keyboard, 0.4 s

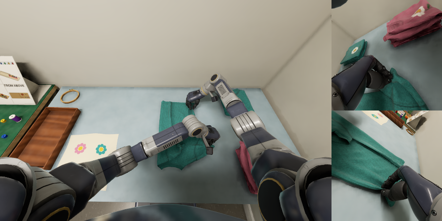R 167 654 476, 0 100 -9, -100 1 5, 0, tips 15 35 125, 21 49 125, 6 47 125, -13 46 122, -27 49 110. L 227 635 228, 5 99 -9, -95 2 -31, 0, tips 14 -41 125, 23 -47 125, 4 -51 125, -13 -47 122, -28 -49 109. Base. Head 0 55. Camera 679, 0 82 57, 100 0 0

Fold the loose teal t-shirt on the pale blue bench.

R> a12 r13 i1 l6 L> a32 r32 i2 l5 thumb 0 -1 0
